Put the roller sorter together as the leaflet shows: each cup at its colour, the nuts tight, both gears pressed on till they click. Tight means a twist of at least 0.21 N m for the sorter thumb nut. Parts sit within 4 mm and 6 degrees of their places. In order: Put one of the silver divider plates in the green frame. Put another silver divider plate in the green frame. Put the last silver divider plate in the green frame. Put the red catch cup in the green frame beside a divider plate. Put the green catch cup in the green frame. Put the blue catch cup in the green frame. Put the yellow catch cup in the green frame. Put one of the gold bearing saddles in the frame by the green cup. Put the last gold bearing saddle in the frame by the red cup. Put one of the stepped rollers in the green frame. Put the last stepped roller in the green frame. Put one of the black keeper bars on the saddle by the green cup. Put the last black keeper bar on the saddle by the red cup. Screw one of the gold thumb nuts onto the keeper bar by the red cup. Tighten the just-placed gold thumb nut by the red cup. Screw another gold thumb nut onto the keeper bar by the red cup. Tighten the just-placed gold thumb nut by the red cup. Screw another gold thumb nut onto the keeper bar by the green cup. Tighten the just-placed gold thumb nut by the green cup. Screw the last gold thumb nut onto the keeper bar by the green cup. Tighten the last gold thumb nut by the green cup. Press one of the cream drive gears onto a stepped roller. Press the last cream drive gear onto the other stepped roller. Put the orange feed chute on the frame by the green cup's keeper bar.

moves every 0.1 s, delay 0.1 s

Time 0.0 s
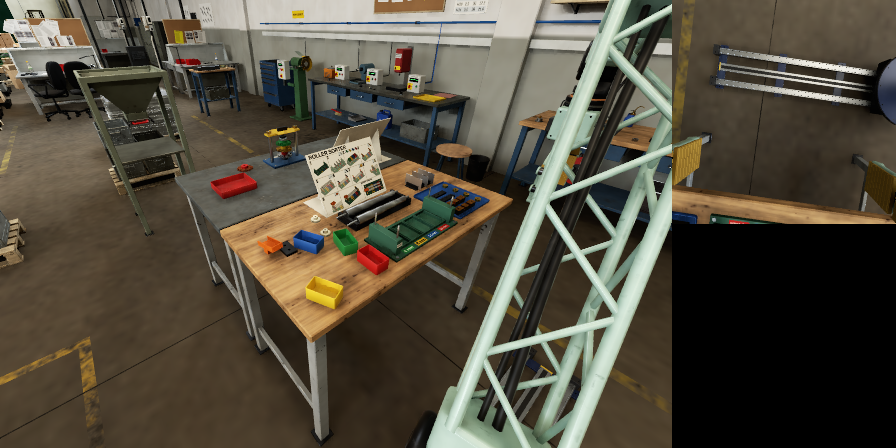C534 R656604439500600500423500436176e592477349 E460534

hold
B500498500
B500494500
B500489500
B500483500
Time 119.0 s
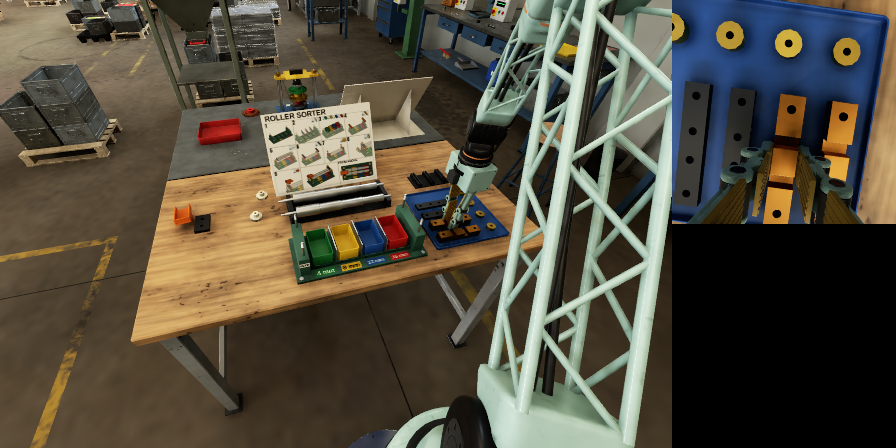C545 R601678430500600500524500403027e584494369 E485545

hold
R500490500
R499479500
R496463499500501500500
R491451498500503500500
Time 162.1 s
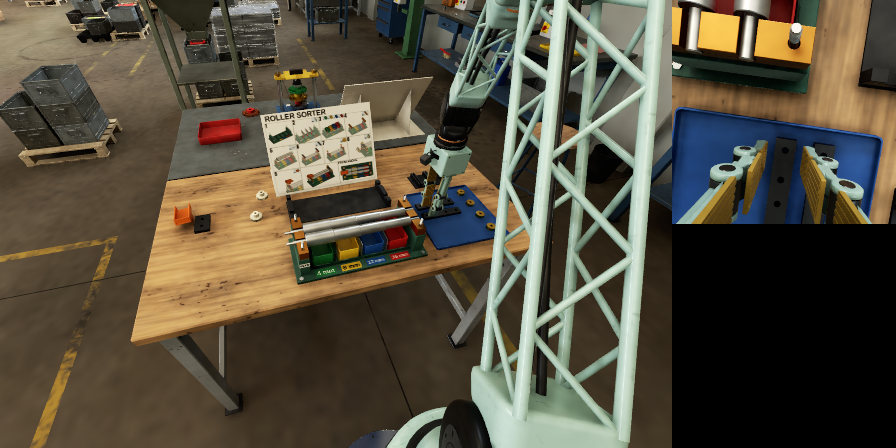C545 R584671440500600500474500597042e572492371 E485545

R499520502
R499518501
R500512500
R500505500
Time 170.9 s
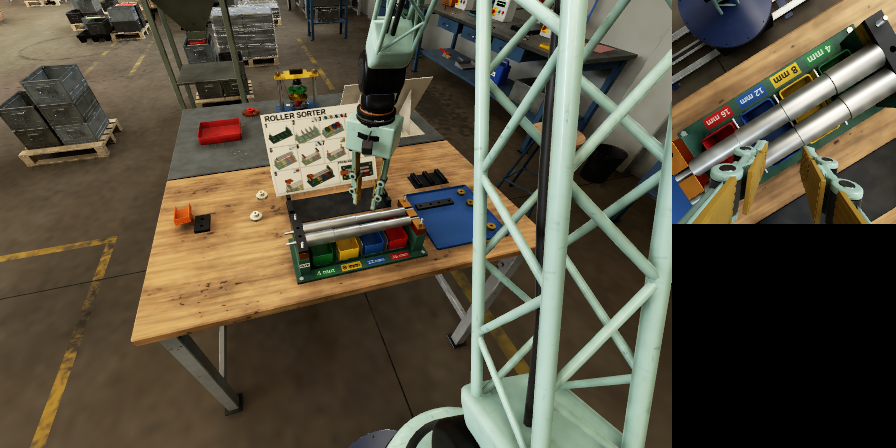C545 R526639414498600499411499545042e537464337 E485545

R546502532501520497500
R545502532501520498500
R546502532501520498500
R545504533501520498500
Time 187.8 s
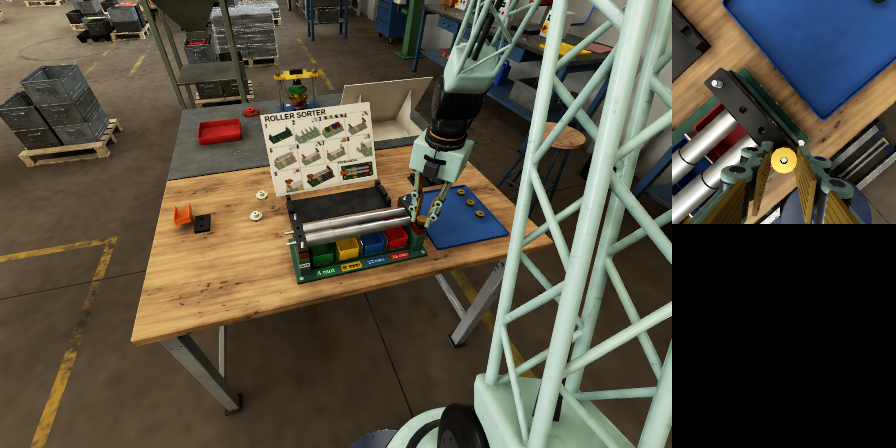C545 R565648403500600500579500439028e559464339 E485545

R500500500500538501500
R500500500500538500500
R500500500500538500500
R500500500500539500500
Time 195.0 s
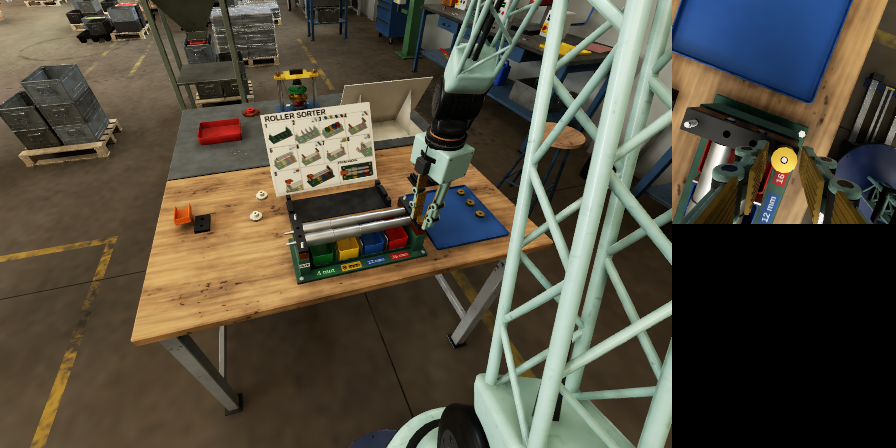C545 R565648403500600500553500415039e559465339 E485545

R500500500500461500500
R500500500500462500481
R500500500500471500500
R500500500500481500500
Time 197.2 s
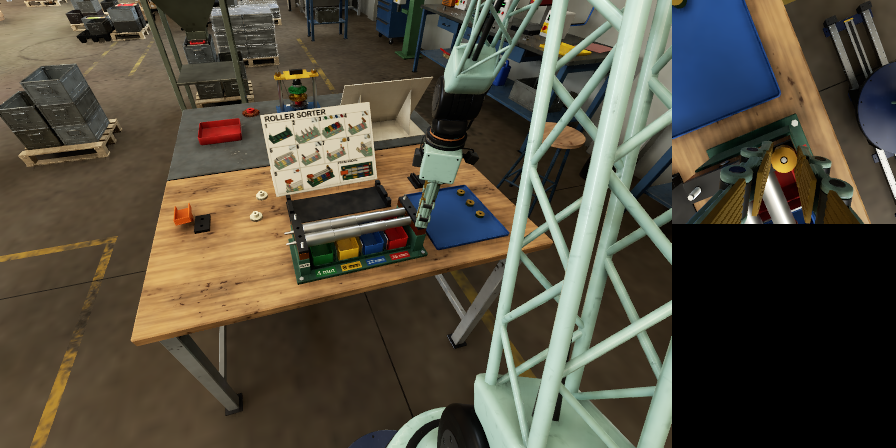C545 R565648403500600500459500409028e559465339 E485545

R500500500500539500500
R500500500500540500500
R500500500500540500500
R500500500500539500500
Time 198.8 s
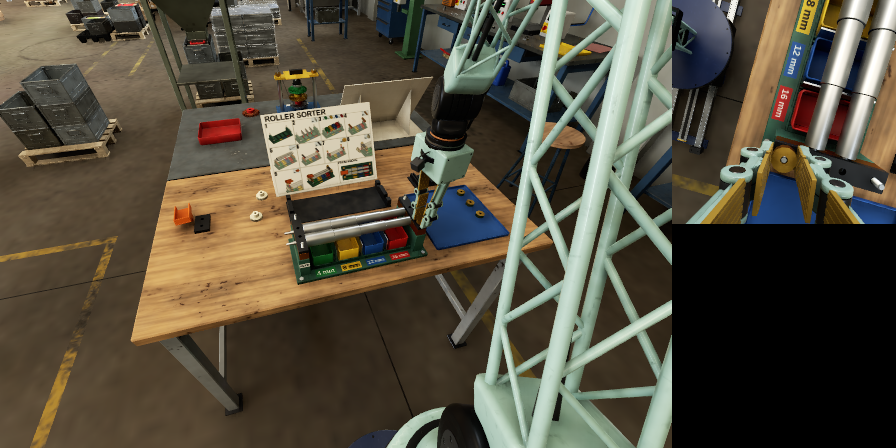C545 R565648403500600500468500595028e559465339 E485545

R500500500500539500500
R500500500500540500500
R500500500500540500500
R500500500500540500500
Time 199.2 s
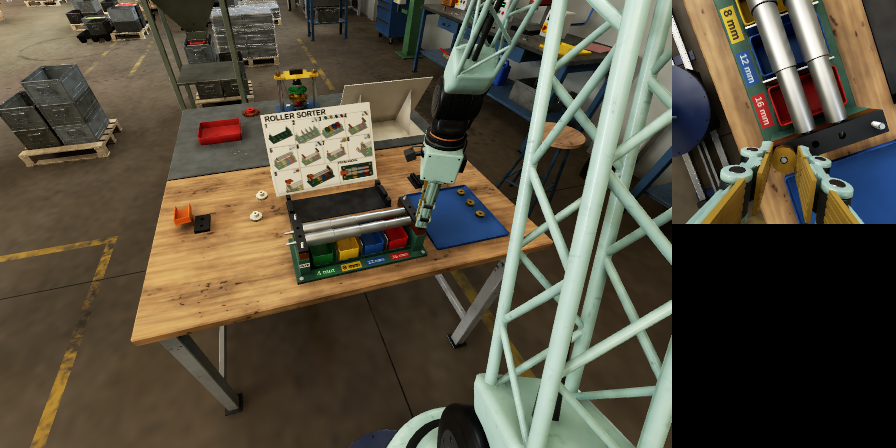C545 R565648403500600500529500596028e559465339 E485545

R500500500500540500500
R500500500500540500500
R500500500500539500500
R500500500500539500500
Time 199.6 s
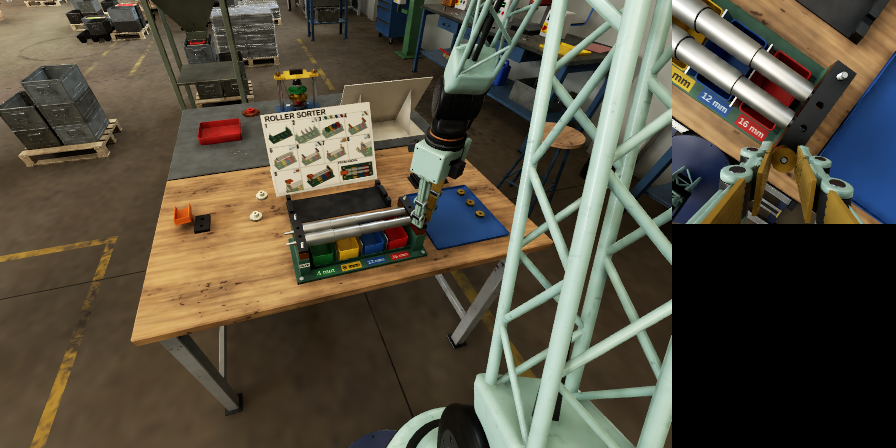C545 R565649403500600500583500555028e559465339 E485545

R500500500500538500511
R500500500500530500500
R500500500500518500500
R500500500500499500500
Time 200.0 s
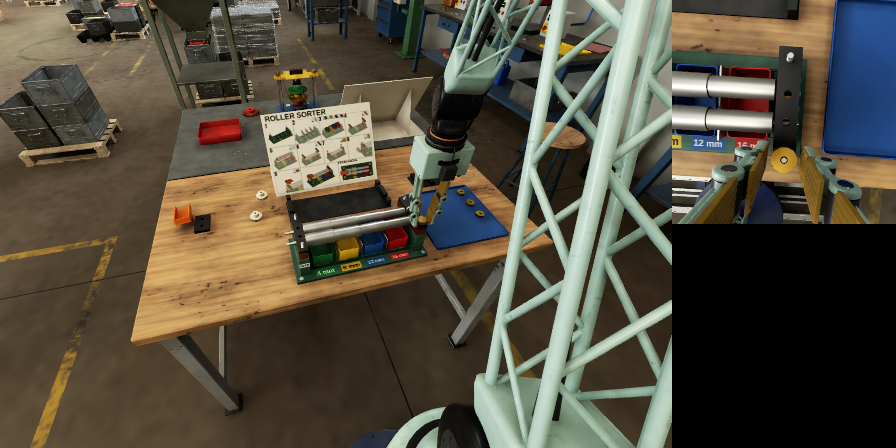C545 R565649403500600500599500513039e559465339 E485545

R500500500500482500500
R500500500500470500500
R500500500500463500500
R500500500500460500500
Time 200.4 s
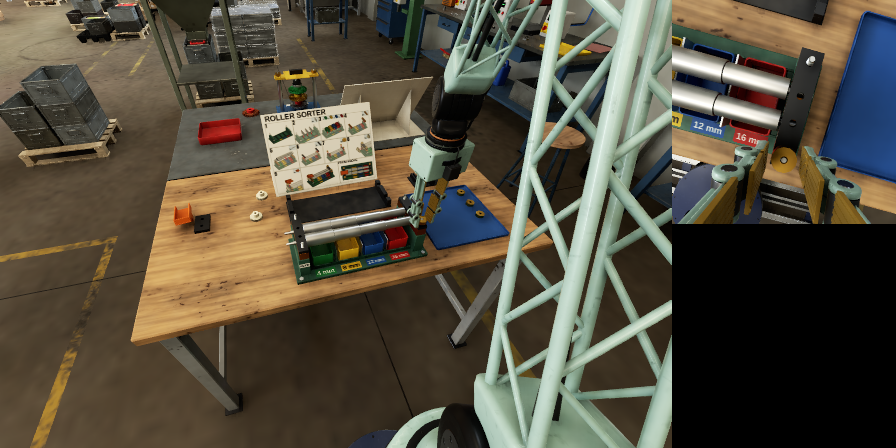C545 R565649403500600500585500552039e559465339 E485545

R500500500500460500500
R500500500500460500500
R500500500500460500500
R500500500500461500500
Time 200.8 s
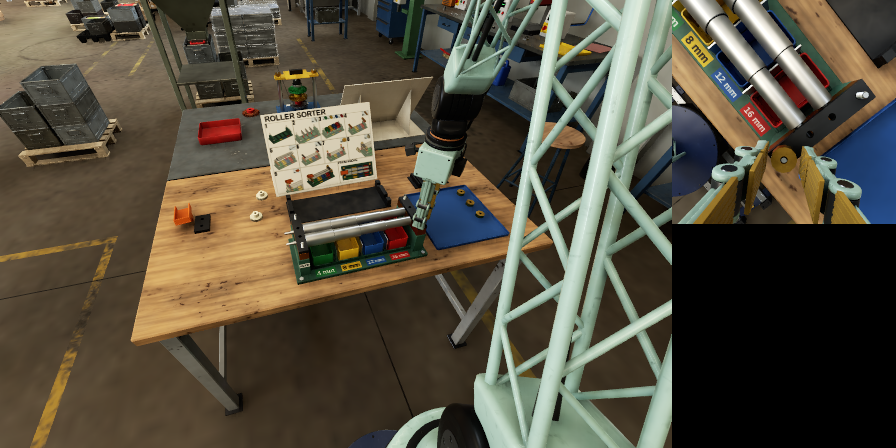C545 R565649403500600500546500589039e559465339 E485545

R500500500500461500500
R500500500500460500500
R500500500500460500500
R500500500500461500500
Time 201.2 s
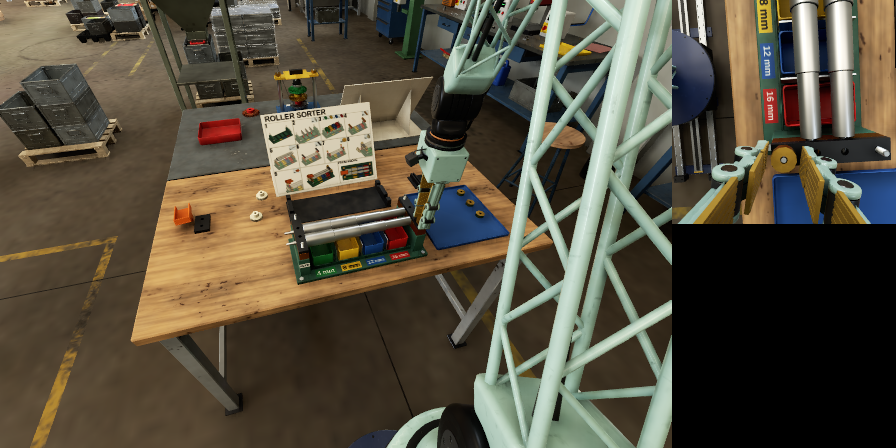C545 R565649403500600500486500599039e559465339 E485545

R500500500500461500500
R500500500500460500500
R500500500500460500500
R500500500500461500500
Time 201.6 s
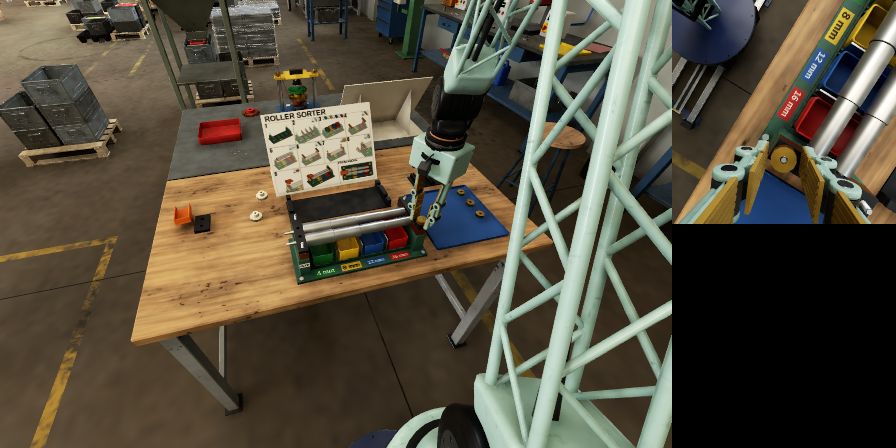C545 R565649403500600500426500567039e559465339 E485545

R500500500500461500500
R500500500500460500500
R500500500500460500500
R500500500500461500500
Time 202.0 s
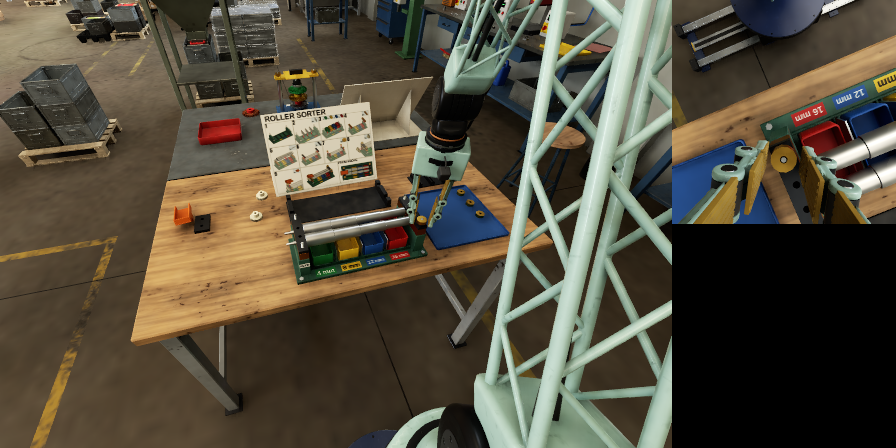C545 R565648403500600500401500512039e559465339 E485545

R500500500500461500500
R500500500500460500500
R500500500500460500500
R500500500500461500500
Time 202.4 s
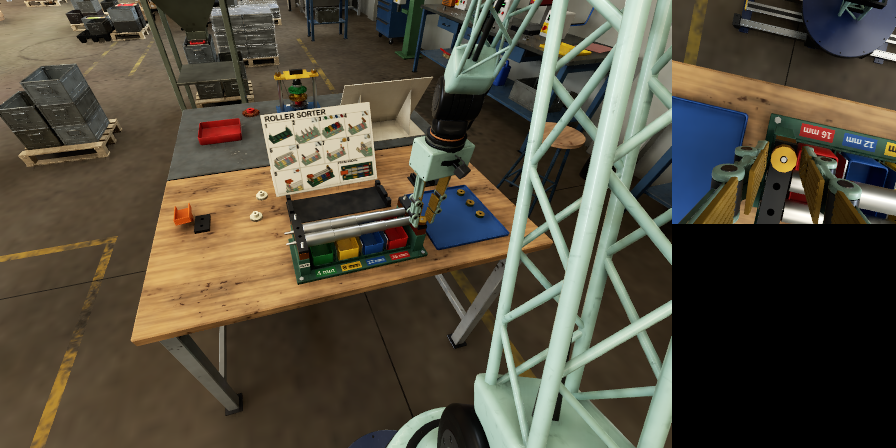C545 R565648403500600500412500452039e559465339 E485545

R500500500500461500500
R500500500500460500500
R500500500500460500500
R500500500500461500500
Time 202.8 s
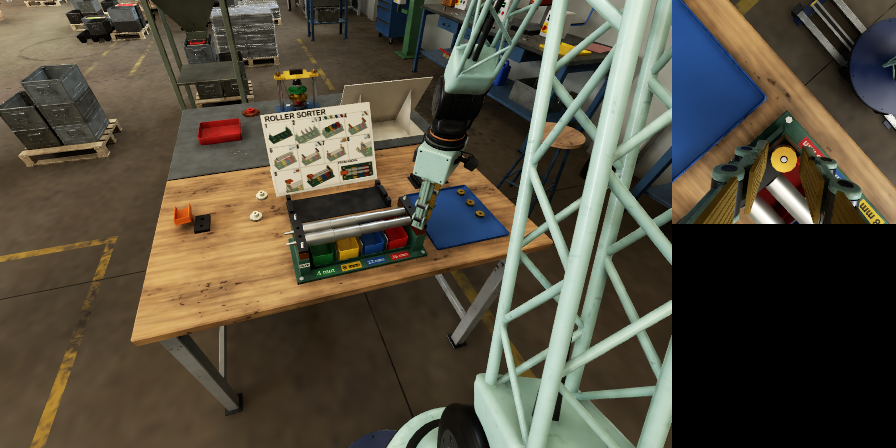C545 R565648403500600500449500414039e559465339 E485545

R500500500500461500500
R500500500501460500500
R500500500501460500500
R501500500500461500500
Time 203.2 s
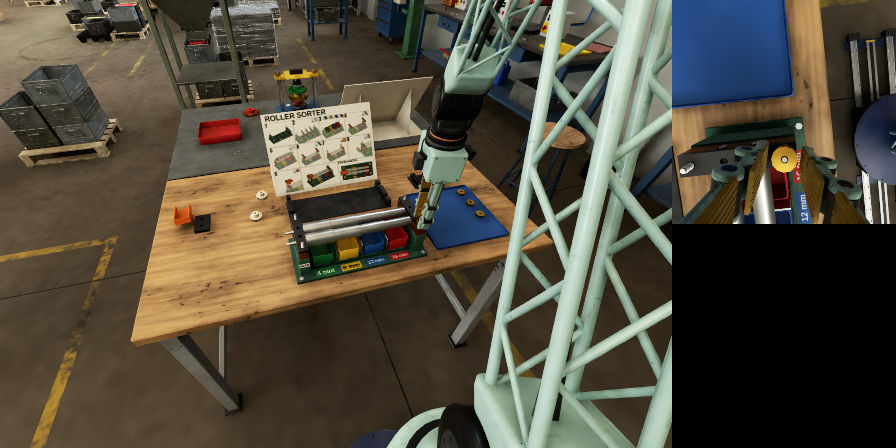C545 R565648403500600500516500401039e559465339 E485545

R500500500500461500500
R500500500500460500500
R500500499500460500500
R500501500500460500500
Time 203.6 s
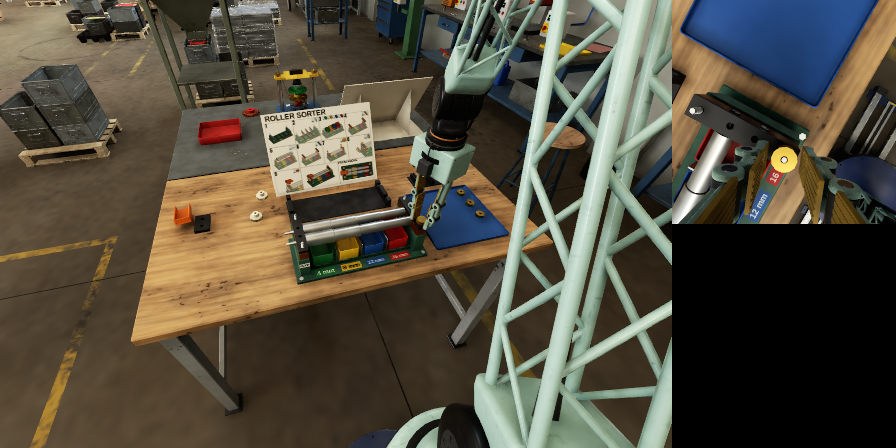C545 R565648403500600500565500424039e559465339 E485545

R500500500500462500481
R500500500500471500500
R500500500500482500500
R500500500500491500500
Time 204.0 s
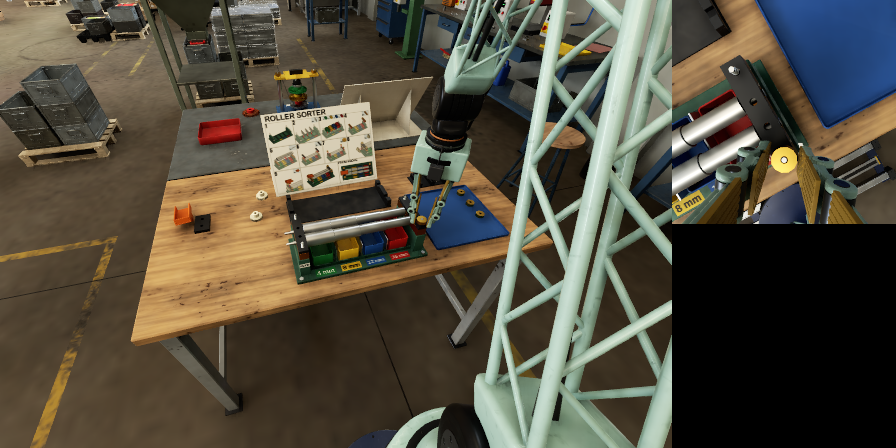C545 R565649403500600500594500465029e559465339 E485545

hold
hold
hold
hold
R500500500500510500500
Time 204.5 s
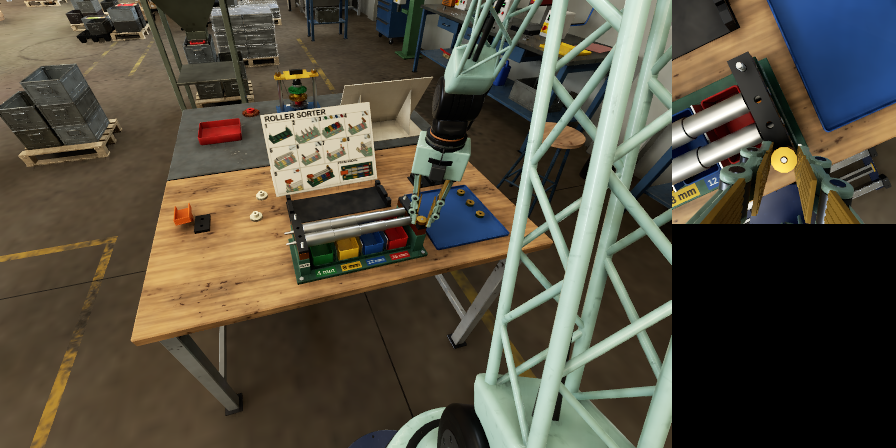C545 R565649403500600500595500469029e559465339 E485545

R500500500500522500500
R500500500500531500500
R500500500500536500500
R500500500500539500500
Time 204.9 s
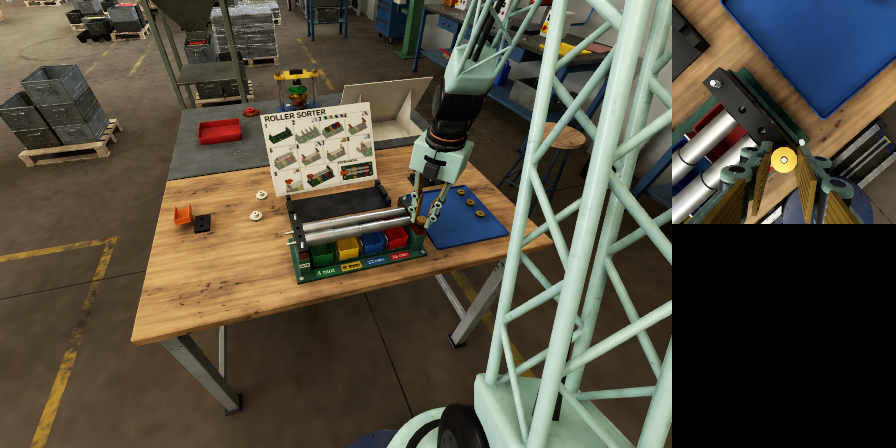C545 R565649403500600500573500431029e559465339 E485545

R500500500500540500500
R500500500500540500500
R500500500500540500500
R500500500500539500500
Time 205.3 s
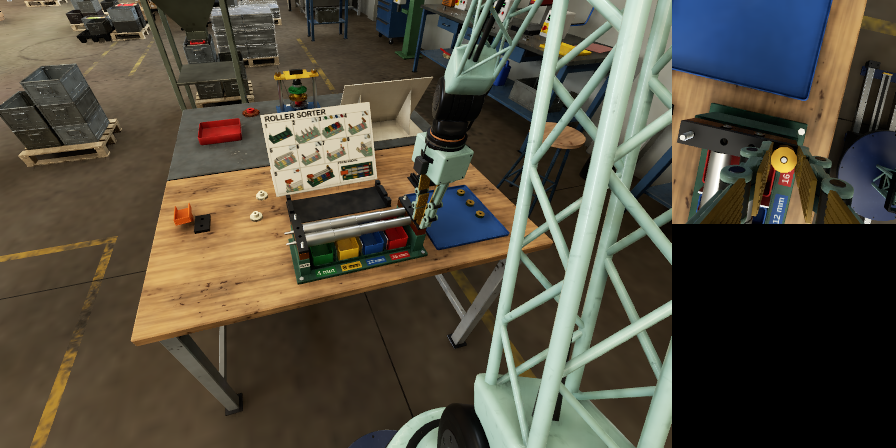C545 R565649403500600500519500402029e559465339 E485545

R500500500500539500500
R500500500500540500500
R500500500500540500500
R500500500500540500500
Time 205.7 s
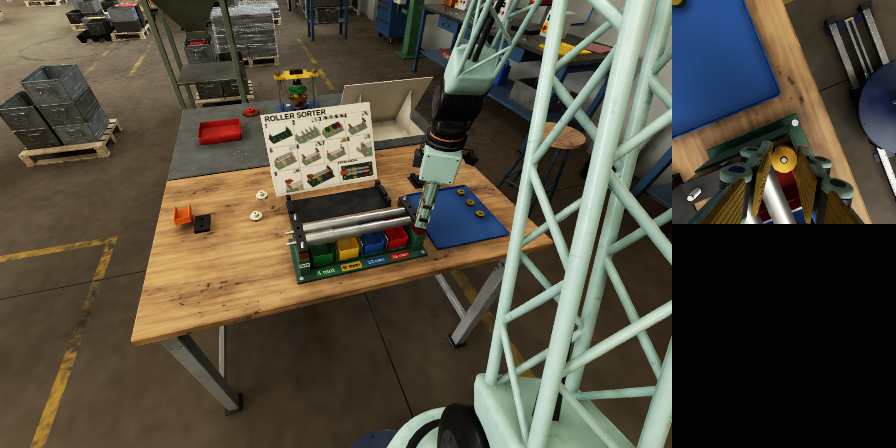C545 R565649403500600500459500409029e559465339 E485545

R500500500500539500500
R500500500500539500500
R500500500500540500500
R500500500500540500500
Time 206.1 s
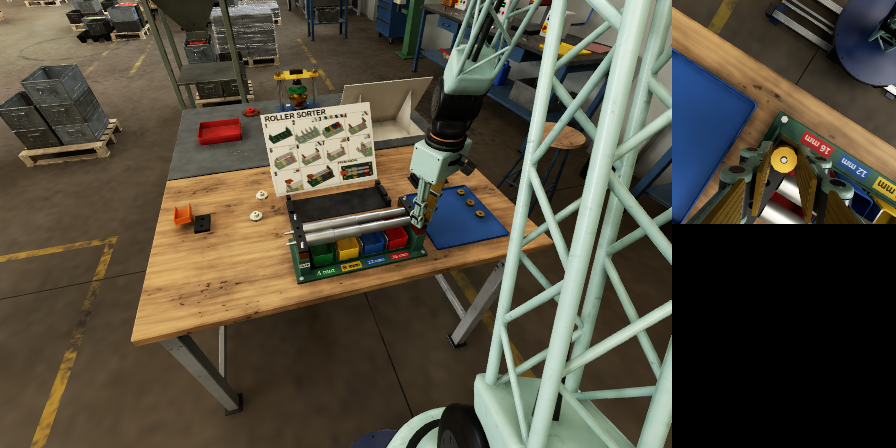C545 R565649403500600500414500450029e559465339 E485545

R500500500500540500500
R500500500500540500500
R500500500500540500500
R500500500500540500500
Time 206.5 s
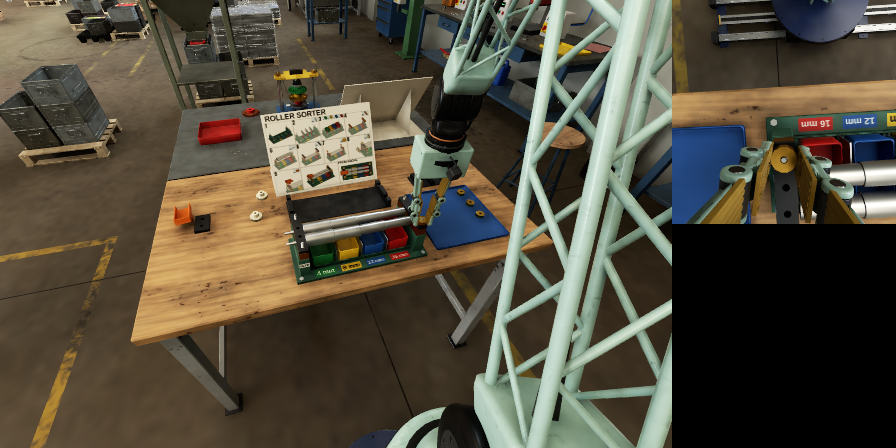C545 R565649403500600500400500502029e559465339 E485545

R500500500500539500500
R500500500500539500500
R500500500500540500500
R500500500500540500500
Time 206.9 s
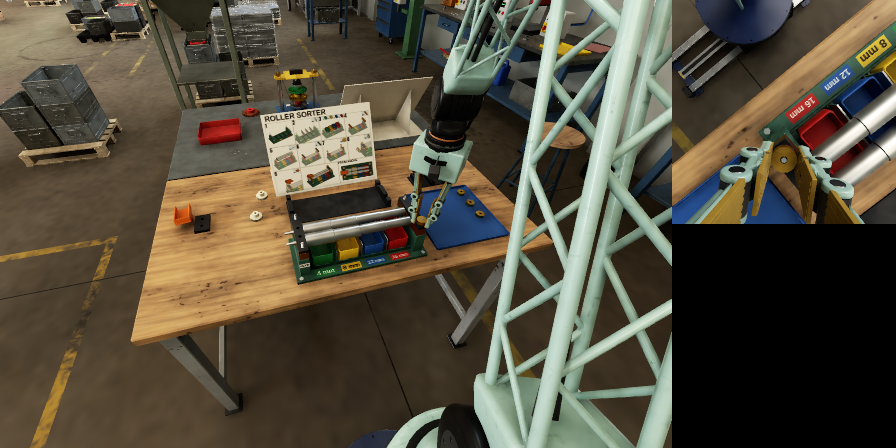C545 R565649403500600500424500565029e559465339 E485545

R500500500500540500500
R500500500500540500500
R500500500500539500500
R500500500500539500500
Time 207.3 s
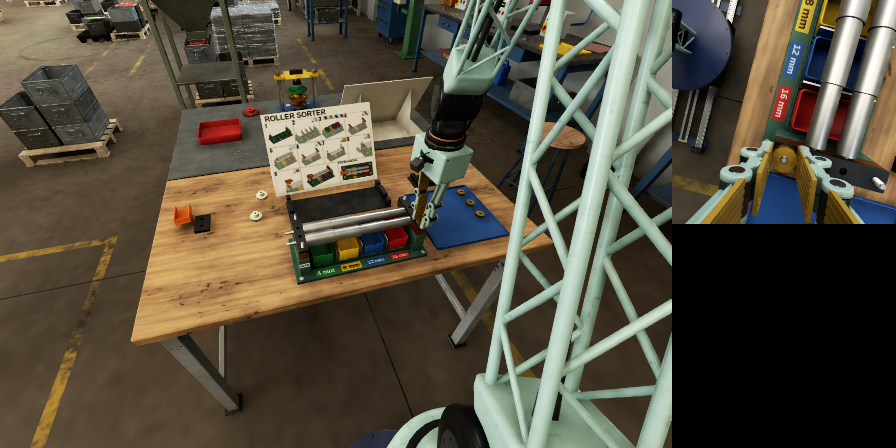C545 R565649403500600500476500597029e559465340 E485545

R500500500500540500500
R500500500500540500500
R500500500500540500500
R500500500500540500500
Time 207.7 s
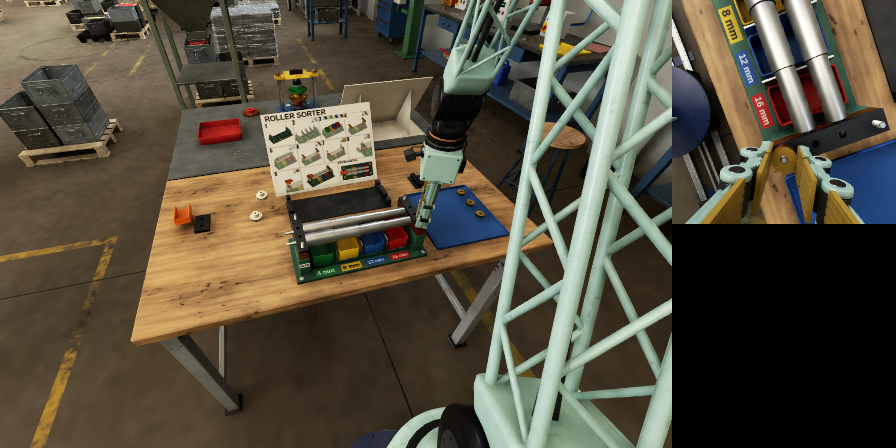C545 R565649403500600500530500595029e559465340 E485545

R500500500500539500500
R500500500500540500500
R500500500500540500500
R500500500500539500500
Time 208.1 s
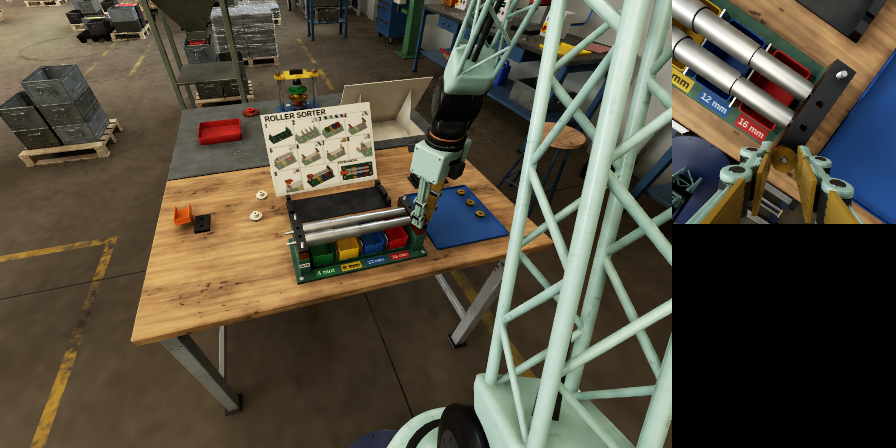C545 R565649403500600500584500554029e559465340 E485545

R500500500500537500510
R500500500500529500500
R500500500500518500500
R500500500500499500500
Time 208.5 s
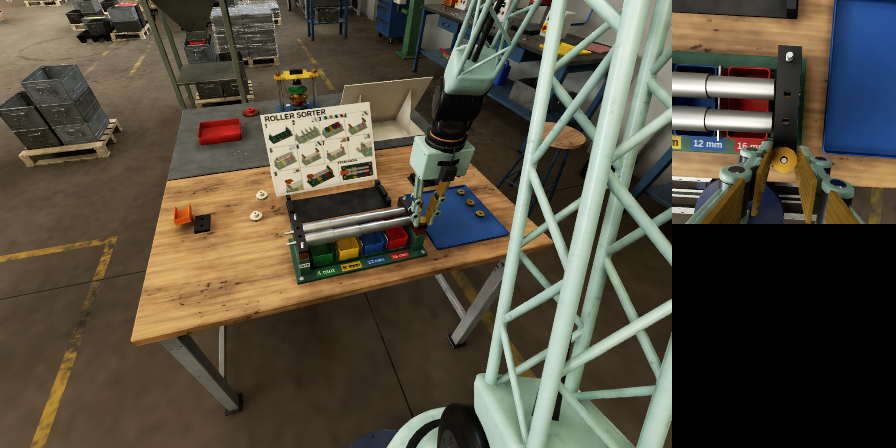C545 R565649403500600500599500512039e559465340 E485545

R500500500500482500500
R500500500500470500500
R500500500500464500500
R500500500500462500500
